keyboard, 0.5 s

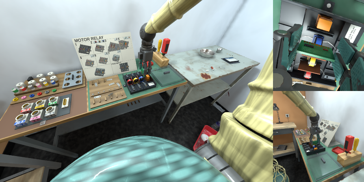R 59 379 551, 0 100 0, 37 1 -93, 63. Camera 482, 0 74 67, 100 0 0

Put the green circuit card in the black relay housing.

> d13 f30 x10
